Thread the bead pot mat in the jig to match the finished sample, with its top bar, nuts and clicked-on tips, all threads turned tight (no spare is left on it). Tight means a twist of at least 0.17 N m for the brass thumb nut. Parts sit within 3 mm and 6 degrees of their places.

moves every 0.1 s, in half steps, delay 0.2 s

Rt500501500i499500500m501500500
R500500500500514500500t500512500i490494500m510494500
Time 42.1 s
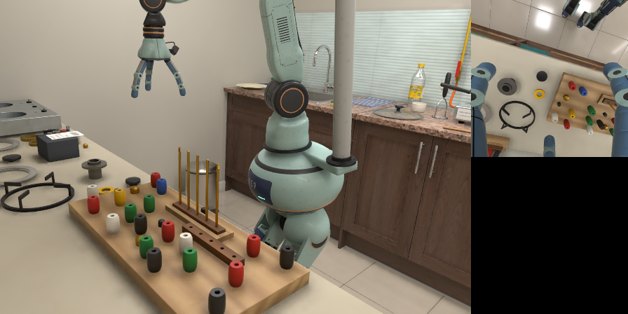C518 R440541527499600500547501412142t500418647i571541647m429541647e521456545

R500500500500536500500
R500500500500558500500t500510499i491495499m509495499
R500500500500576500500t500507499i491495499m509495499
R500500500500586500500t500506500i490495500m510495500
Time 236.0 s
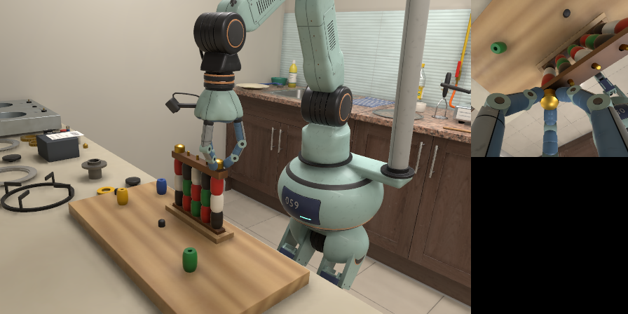C518 R492562429500600500544500590018t500483646i515509646m486510646e540463491

R501498498500454500500t500497500i503501500m497501500
R501498498500416500500t500497500i503501500m497502500
R500496500500400500500
R500496500498398499500m499501500
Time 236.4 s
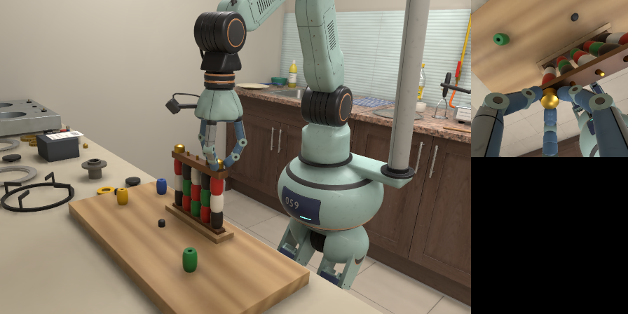C518 R492561429500600500521500598024t500481646i517511646m484511646e540463491

R499496502498396499500t500498500
R499498502500396500500i501500500m499499500
R500498500500398500500
R501500498500396500500t500499500m498500501
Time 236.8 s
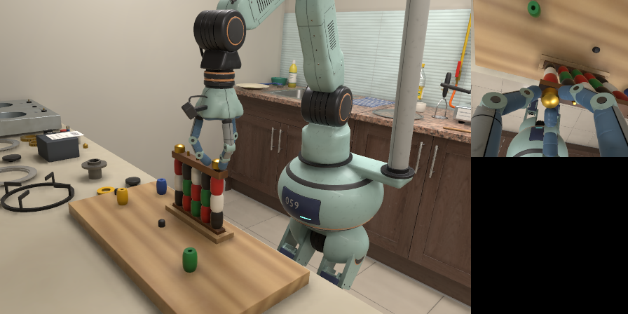C518 R492561429500600500447500585027t500479646i518511646m482512646e541463491

R500500500498396499500i501500500
R500500500498398499500
R500500500500398500500
R500500500500398500500
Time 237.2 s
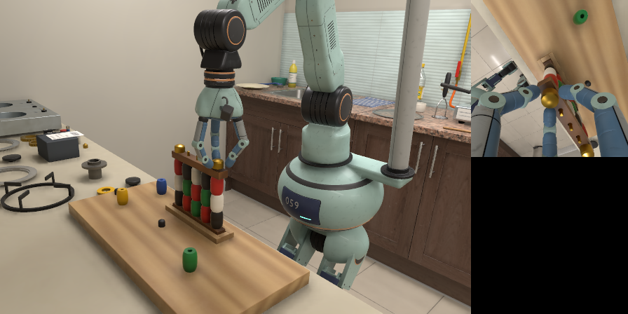C518 R492561429500600500402500522029t500477646i519511646m481512647e541463491

R500500500500396500500
R500500500498396499500
R500500500498398499500
R499500502500396500500
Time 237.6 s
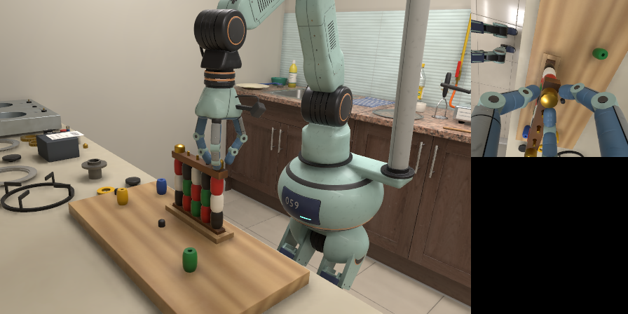C518 R492561429500600500415500448029t500477646i520511646m481512647e541463491

R500500500499396502500
R500500500500398500500
R500500500500396500500
R500500500500396500500
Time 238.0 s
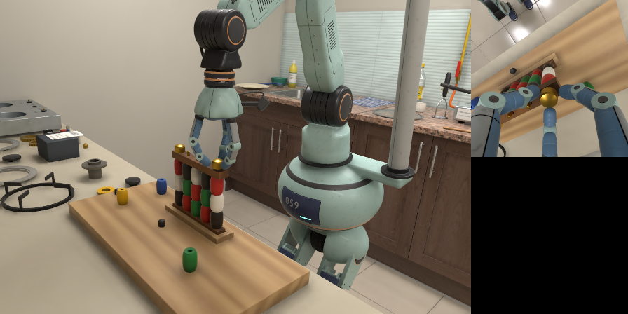C518 R492560429500600500476500403029t500477646i520511646m480512647e541463491

R500500500500396500500
R500500500500396500500
R500500500498398499500
R500500500498398499500
